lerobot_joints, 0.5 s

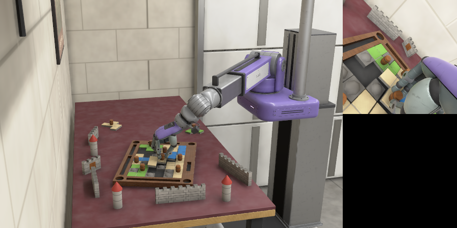R joints -44 87 167 -40 -69 60, 641 417 58, 7 -15 -99, 98 -16 9, 9, tips 15 35 122, 24 59 122, 6 59 122, -8 29 65, -17 31 57. Torso joints 608. Base. Camera 925 1762 672, -22 -92 -32, -97 23 -1
{"j1.pos": -43.9, "j2.pos": 86.6, "j3.pos": 166.6, "j4.pos": -40.1, "j5.pos": -68.8, "j6.pos": 59.9, "grip.pos": 10, "thumb_x.pos": 15.1, "thumb_y.pos": 35.0, "thumb_z.pos": 121.7, "index_x.pos": 24.0, "index_y.pos": 59.5, "index_z.pos": 122.2, "middle_x.pos": 6.1, "middle_y.pos": 58.7, "middle_z.pos": 122.3, "ring_x.pos": -7.8, "ring_y.pos": 29.0, "ring_z.pos": 64.6, "little_x.pos": -16.7, "little_y.pos": 31.1, "little_z.pos": 56.7, "t1.pos": 607.6, "forward.pos": 0.0, "left.pos": 0.0, "turn_left.pos": 0.0}

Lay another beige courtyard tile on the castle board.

{"j1.pos": -44.2, "j2.pos": 86.1, "j3.pos": 167.8, "j4.pos": -39.9, "j5.pos": -68.4, "j6.pos": 60.5, "grip.pos": 0, "thumb_x.pos": 16.3, "thumb_y.pos": 48.1, "thumb_z.pos": 116.7, "index_x.pos": 22.5, "index_y.pos": 52.3, "index_z.pos": 120.2, "middle_x.pos": 5.7, "middle_y.pos": 52.3, "middle_z.pos": 119.3, "ring_x.pos": -8.0, "ring_y.pos": 29.3, "ring_z.pos": 63.1, "little_x.pos": -16.1, "little_y.pos": 31.1, "little_z.pos": 57.7, "t1.pos": 607.6, "forward.pos": 0.0, "left.pos": 0.1, "turn_left.pos": 0.0}
